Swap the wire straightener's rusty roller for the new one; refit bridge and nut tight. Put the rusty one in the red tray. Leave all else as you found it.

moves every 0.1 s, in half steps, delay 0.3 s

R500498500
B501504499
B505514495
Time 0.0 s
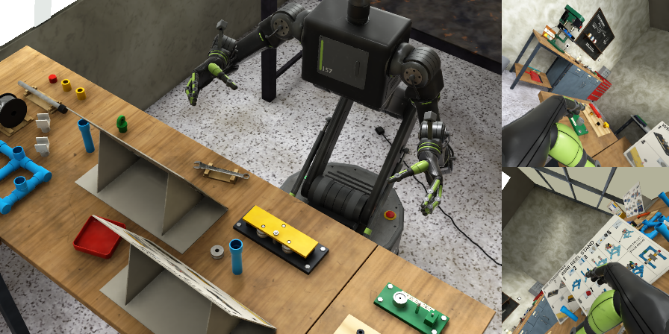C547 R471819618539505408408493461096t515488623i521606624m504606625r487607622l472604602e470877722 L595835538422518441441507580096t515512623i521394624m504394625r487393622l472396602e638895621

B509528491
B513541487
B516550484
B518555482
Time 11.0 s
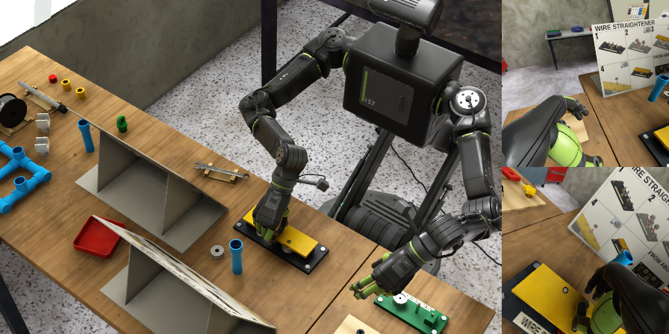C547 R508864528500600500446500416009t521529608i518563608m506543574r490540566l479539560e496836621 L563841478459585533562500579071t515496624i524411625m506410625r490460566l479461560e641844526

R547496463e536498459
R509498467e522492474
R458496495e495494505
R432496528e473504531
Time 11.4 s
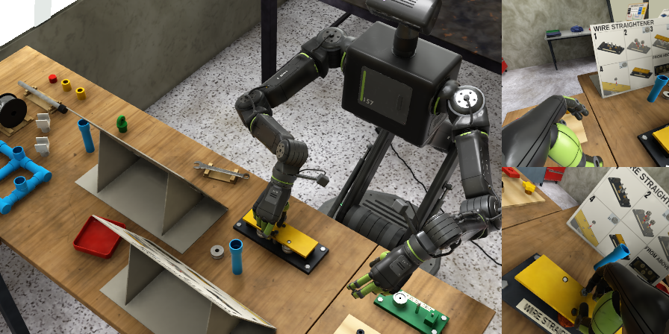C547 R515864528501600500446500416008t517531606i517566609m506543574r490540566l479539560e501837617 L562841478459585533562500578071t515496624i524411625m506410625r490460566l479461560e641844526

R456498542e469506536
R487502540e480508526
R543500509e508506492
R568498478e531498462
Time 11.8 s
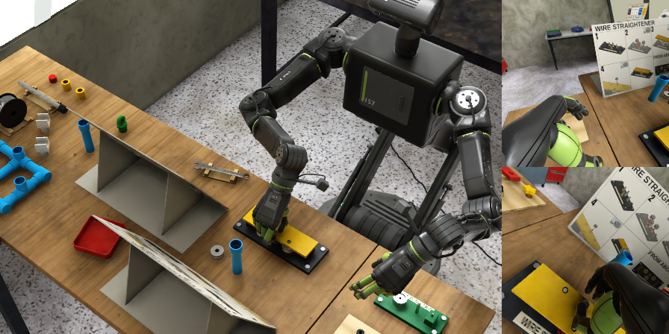C547 R507864528500600500446500416008t520530607i518563608m506543574r490540566l479539560e497837621 L563841478459585533562500579071t515496624i524411625m506410625r490460566l479461560e641844526

R545496463e533492460
R512498466
R458496497
R431496526
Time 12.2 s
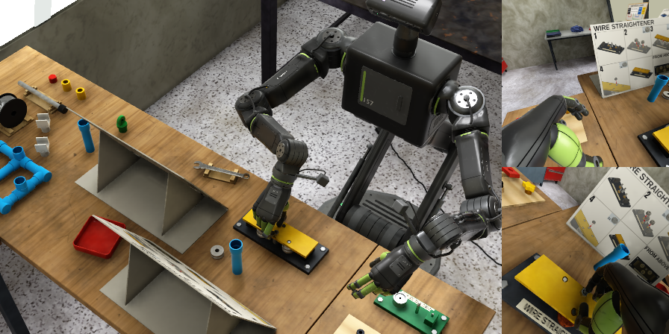C547 R515864528501600500446500416008t517531606i517566609m506543574r490540566l479539560e500837617 L562841478459585533562500578071t515496624i524411625m506410625r490460566l479461560e641844526

R445496527
R464500515
hold
R502498500
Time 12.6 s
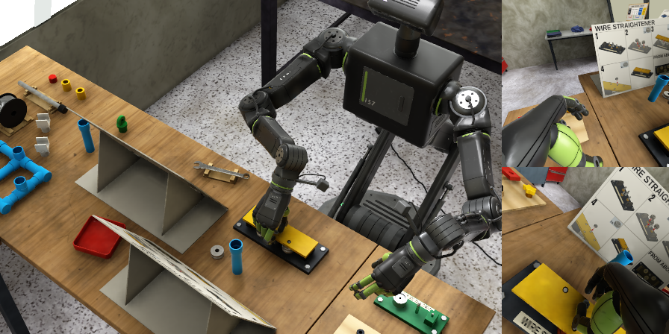C547 R508864528500600500446500416009t521529608i518563608m506543574r490540566l479539560e497836620 L563841478459585533562500579071t515496624i524411625m506410625r490460566l479461560e641844526

hold
hold
R501496504
R501496504
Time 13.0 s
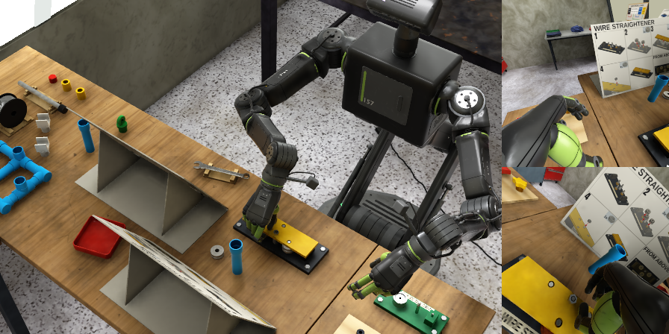C547 R505864528500600500446500416007t517531606i518563608m506543574r490540566l479539560e497836620 L562841478459585533562500578071t515496624i524411625m506410625r490460566l479461560e641844526

hold
hold
R510498519
R526498530
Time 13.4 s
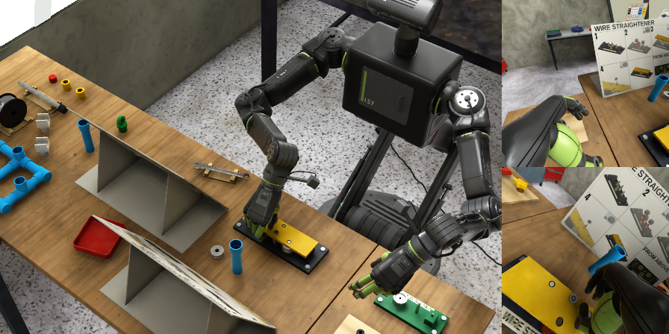C547 R505864528500600500446500416007t517531606i518563608m506543574r490540566l479539560e497836620 L562841478459585533562500579071t515496624i524411625m506410625r490460566l479461560e641844526

R549500509
R564498477e536504459
R543498462i500499500
R514502462
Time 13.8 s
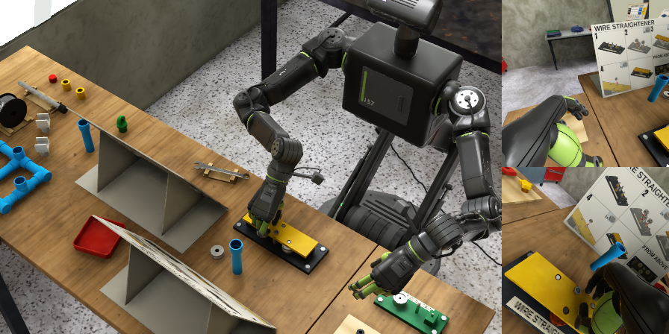C547 R511864531499600500444500417008t517531606i517565608m506543574r490540566l479539560e496836621 L562841479459585533562500578071t515496624i524411625m506410625r490460566l479461560e641844526

R456498494
R432496528 L499496504
R458496544
R491500543t495502499
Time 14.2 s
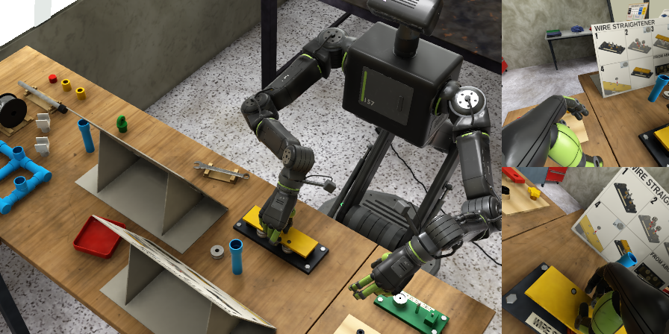C547 R512864525500600501446501416007t517531606i518563608m506543574r490540566l479539560e500836616 L563841478459585533562500579071t515496624i524411625m506410625r490460566l479461560e641844526

R545502508t498501500
R567500476
R541496462
R507496467e524496473
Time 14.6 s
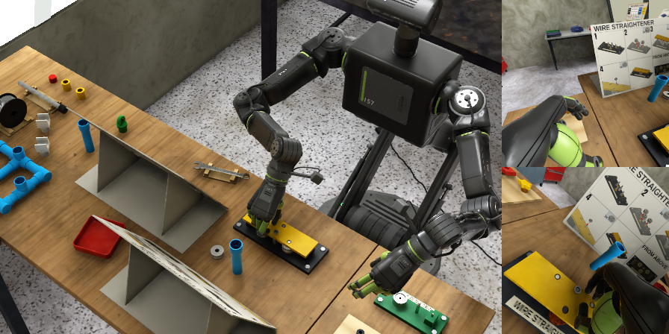C547 R511864531500600500445500416009t518531607i517567610m506543574r490540566l479539560e497837621 L562841479459585533562500578071t515496624i524411625m506410625r490460566l479461560e641844526

R453494498e494502507
R432498530e470504534
R458498544e469508538
R500500537t498503498e485510521
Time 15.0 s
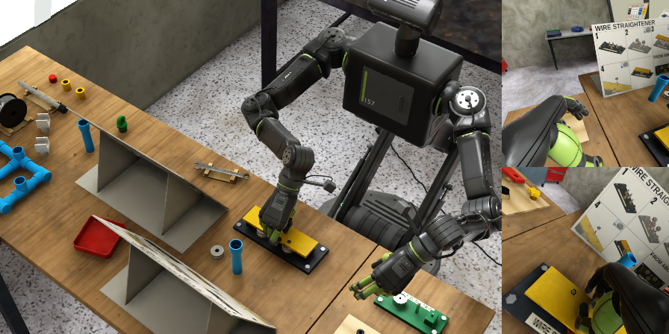C547 R511864526501600500446501416009t519529608i518563608m506543574r490540566l479539560e500836617 L563841478459585533562500579071t515496624i524411625m506410625r490460566l479461560e641844526

R550500505t500501499
R569498474
R541496462
R505498468
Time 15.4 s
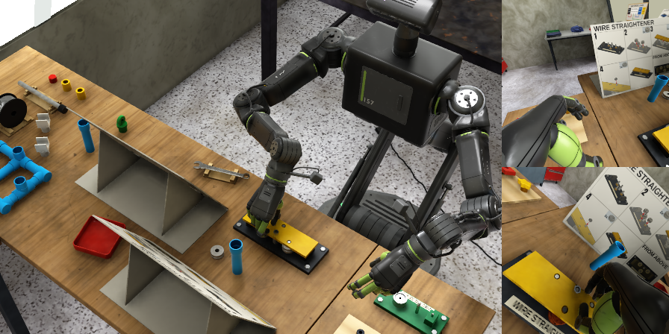C547 R510864531500600500446500416007t517531606i518563608m506543574r490540566l479539560e497837621 L562841478459585533562500578071t515496624i524411625m506410625r490460566l479461560e641844526

R453496498
R432498530
R458498544
R491500541e485516521
